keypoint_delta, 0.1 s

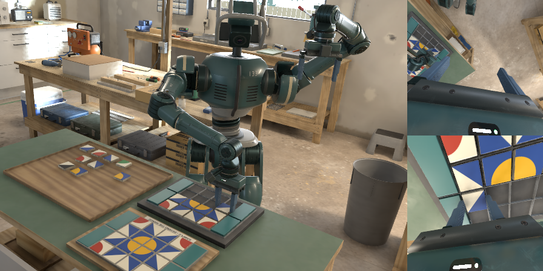R 123 711 1162, 0 100 0, -82 0 58, 47. L 415 292 1354, 0 100 -1, 100 0 5, 110. Base. Camera 750, 3 37 93, 100 -7 0

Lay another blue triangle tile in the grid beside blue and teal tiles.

R500500500512500491488500509 L500500500
